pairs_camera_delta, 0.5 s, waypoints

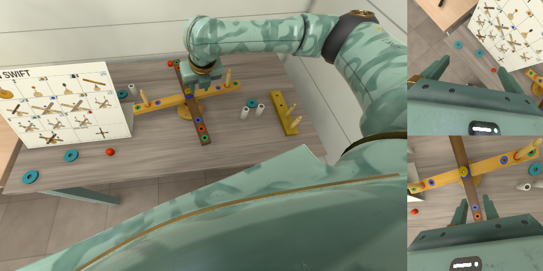R -15 -158 554, -8 23 97, 96 -24 14, 35. L -501 23 333, -35 8 93, 73 -61 32, 110. Base. Camera 638, 0 -47 -89

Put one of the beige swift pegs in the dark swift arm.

R: position x=+202 y=+32 z=+21 rotation rx=-0.5 ry=+9.4 rz=+17.0 | L: position x=+0 y=+0 z=+0 rotation rx=+0.0 ry=-0.1 rz=+0.0 | base forward=+0 left=+0 turn_left=+0.0
